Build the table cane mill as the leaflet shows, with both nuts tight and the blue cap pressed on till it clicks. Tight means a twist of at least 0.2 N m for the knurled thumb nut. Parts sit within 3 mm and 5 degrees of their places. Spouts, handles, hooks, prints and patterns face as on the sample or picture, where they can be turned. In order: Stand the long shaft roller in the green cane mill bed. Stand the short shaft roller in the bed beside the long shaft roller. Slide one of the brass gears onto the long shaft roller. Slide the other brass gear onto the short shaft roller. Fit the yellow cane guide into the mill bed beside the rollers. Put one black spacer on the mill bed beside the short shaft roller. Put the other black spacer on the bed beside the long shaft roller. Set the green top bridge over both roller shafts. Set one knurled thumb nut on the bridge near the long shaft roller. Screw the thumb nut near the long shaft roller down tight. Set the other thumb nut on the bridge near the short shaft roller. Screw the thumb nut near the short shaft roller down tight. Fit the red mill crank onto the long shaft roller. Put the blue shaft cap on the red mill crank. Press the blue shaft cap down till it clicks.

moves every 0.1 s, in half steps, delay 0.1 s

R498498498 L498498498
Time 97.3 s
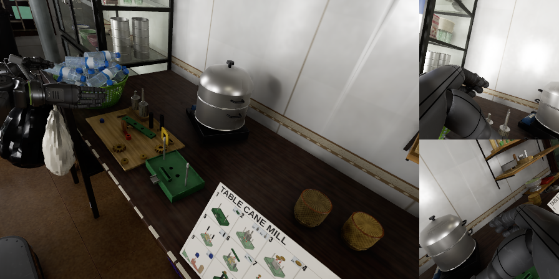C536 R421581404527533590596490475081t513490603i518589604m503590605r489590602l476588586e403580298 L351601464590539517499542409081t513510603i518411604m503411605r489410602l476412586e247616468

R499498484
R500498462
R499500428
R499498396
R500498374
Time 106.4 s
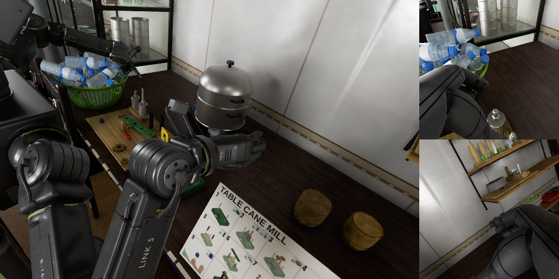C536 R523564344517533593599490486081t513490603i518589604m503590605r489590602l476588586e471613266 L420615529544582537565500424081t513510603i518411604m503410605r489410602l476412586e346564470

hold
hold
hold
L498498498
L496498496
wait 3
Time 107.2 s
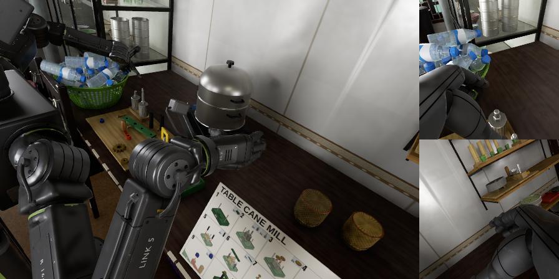C536 R523564344517533593599490486081t513490603i518589604m503590605r489590602l476588586e471613266 L419615529543582537565500424081t513510603i518411604m503410605r489410602l476412586e346564470

L498518500t500499501i500501501m500502500r500502500l500501501
L498540498t500496501i500505501m500505500r500505500l500503502
L498572498t500496501m500505500r500505500
L498594498t500493501i500503500m500505500r500505500l500503502e515534511
L498610496i500500499m500505500r500505500l500504502e515550513
L498614496i500498499e513562513
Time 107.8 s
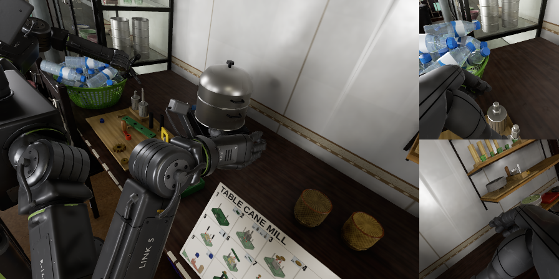C536 R523564344517533593599490486081t513490603i518589604m503590605r489590602l476588586e471613266 L419626529543582537566500424075t513505604i517419607m503416605r490416602l476415588e347569472

L500614498i500497498e513580513
L502606502
L504588506
L506564506t500494501i500495499m500502500e514550505
L504536504t499500500i500494498m500501500e510534501
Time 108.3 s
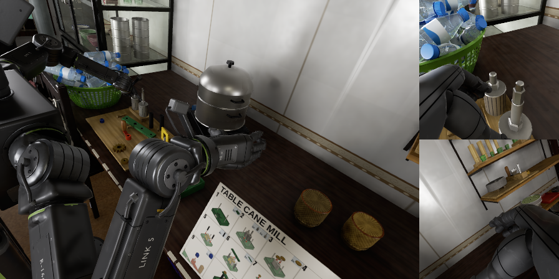C536 R523564344517533593599490486081t513490603i518589604m503590605r489590602l476588586e470613266 L420651530543582537566500424069t513501605i517421607m503420605r490419602l476418589e352585474

Lt500501499i500497498e502520500
Li500499499m500499500
Lt500501500
hold
hold
Lt500501500i501495498r500501500
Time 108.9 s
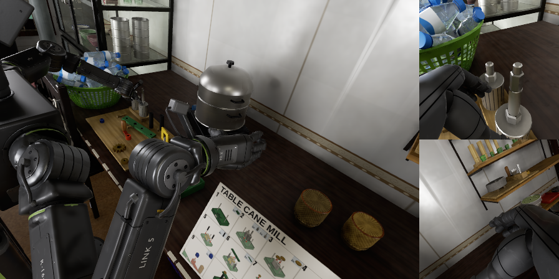C536 R523564344517533593599490486081t513490603i518589604m503590605r489590602l476588586e471613266 L421655530543582537565500424069t512501605i517420607m503420605r490419602l476418589e352588475

Lt500504500i502492498m500497500r500515498l501507503
Lt500507499i502492498m501494500r501539484l503527502
Lt500507499i502493498m502492500r502543463l506546485
Lt500505499m502493500r502527459l505539463
Lm501496500r501509475l502518461
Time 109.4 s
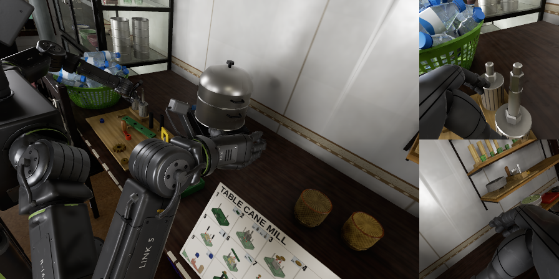C536 R523564344517533593599490486081t513490603i518589604m503590605r489590602l476588586e471613266 L421655530543582537565500424081t512508604i519412605m505413605r491463575l481459583e352588475

Ll500502478
Lr500500498
L500500500t500498501i500503501m500503500r500500496l500500497
L506512504502500500500t500492501i500505501m500505500
L513526509t500496501
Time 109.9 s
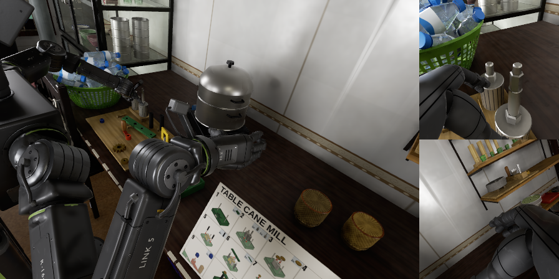C536 R523564344517533593599490486081t513490603i518589604m503590605r489590602l476588586e471613266 L421655530543582538566500424081t512508604i520414605m505413605r492467557l482467550e353588475

L519534515t500496501i500504500m500505500
L519536517i500504500m500505500
L517532515t500499500e524532496
L513526511e520532497
L506518506m500501500
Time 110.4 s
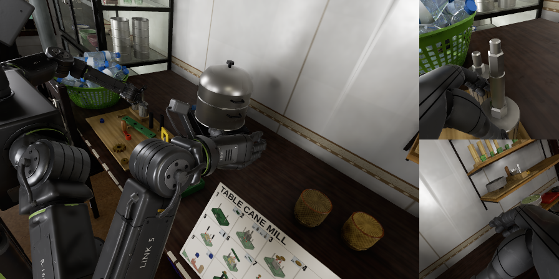C536 R523564344517533593599490486081t513490603i518589604m503590605r489590602l476588586e471613266 L426663534543582538565500424072t513504605i520420606m505419605r492467556l482467550e359594474

L502508502t500498500
Lt500500499i500499500
Lt500493501i500504500m500505500r500499499
Lt500499500i500501500m500502500
Lt500497500i500504500m500505500
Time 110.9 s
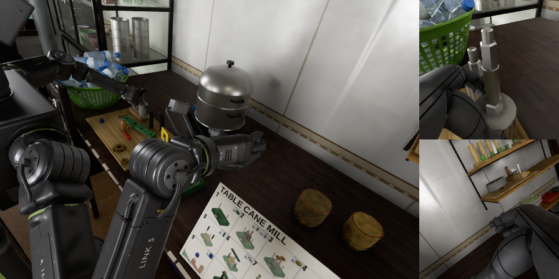C536 R523564344517533593599490486081t513490603i518589604m503590605r489590602l476588586e471613266 L426664534543582538566500424065t513500605i520422606m505423605r492466555l482467550e360596474

Lt500499499i500504500m500505500
Lt500498500m500505500
Lt500497500i500504500m500505500
Lt500496500i500503500m500505500
Li500504500m500505500
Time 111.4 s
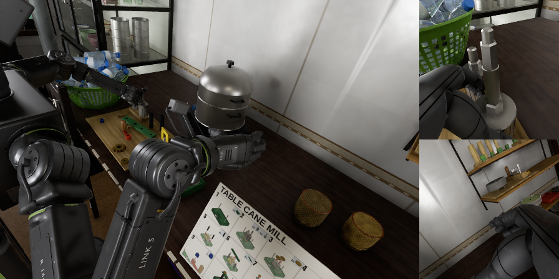C536 R523564344517533593599490486081t513490603i518589604m503590605r489590602l476588586e471613266 L426664534543582538565500424055t513496605i520428606m505430605r492466555l482467550e360596474

Lt500497500i500504500m500505500
Lt500502500i500504500m500505500
Li500504500m500501500
Li500505500
L498498498500502500500i500505500
Li500505500
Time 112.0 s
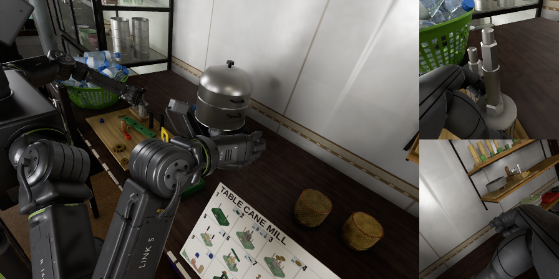C536 R523564344517533593599490486081t513490603i518589604m503590605r489590602l476588586e471613266 L426664534543582538565500424051t513497605i520434606m505433606r492466555l482467550e360596474

Lt500484500i500508499m500508498l501500499
Lt502467495i499516496m500516495r500500497l501500498
Lt503455487i498522493m499521492
Ll501500498
Lt503456486i497524492m499522492r500500498l501500498
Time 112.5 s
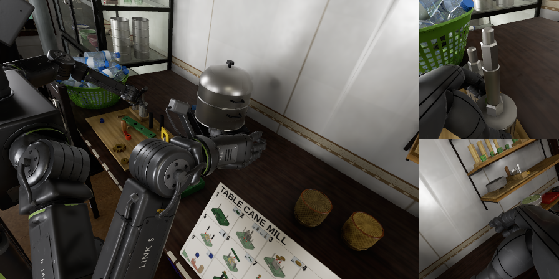C536 R523564344517533593599490486081t513490603i518589604m503590605r489590602l476588586e471613266 L426664534544582538565500424045t513494605i520436605m505436605r492466553l482467548e360596474

Lr500500498
Lr500500498l500500498
hold
L498498500i498524493r500500498l500500498
hold
L498488500
L498470500i498523493r500499498l500499499
L498446500
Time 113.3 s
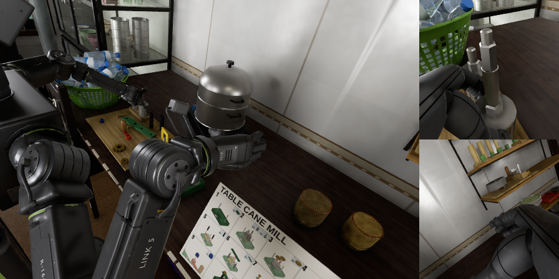C536 R523564344517533593599490486081t513490603i518589604m503590605r489590602l476588586e471613266 L426663534543582537565501424045t511494605i519437605m504436605r492466549l482467544e359595474

L500420496
L515406481500506500500e484454503
L543406459500518500500e494452500
L570418439500530500500t508456487r499499499l500499499e506458500
L588432428500538500500e518468499
